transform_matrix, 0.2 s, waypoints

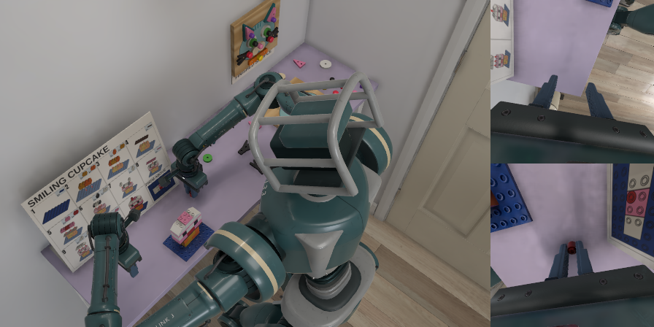R 442 26 20, 1 0 -100, 100 4 1, 14. L 338 351 148, -1 0 -100, -100 -5 1, 50. Base. Camera -244 543 1322, 39 -44 -81, -74 -67 0
right matrix: -0.040 0.999 0.005 0.442 0.999 0.040 0.002 0.026 0.001 0.005 -1.000 0.020; gripper: 0.014
left matrix: 0.049 -0.999 -0.005 0.338 -0.999 -0.049 0.000 0.351 0.000 0.005 -1.000 0.148; gripper: 0.050
base: 0.000 0.000 0.000

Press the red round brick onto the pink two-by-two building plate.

right matrix: -0.039 0.999 0.006 0.442 0.999 0.039 0.003 0.026 0.003 0.006 -1.000 0.060; gripper: 0.000
left matrix: 0.051 -0.999 -0.006 0.338 -0.999 -0.051 0.005 0.351 -0.005 0.006 -1.000 0.148
base: 0.000 0.000 0.001
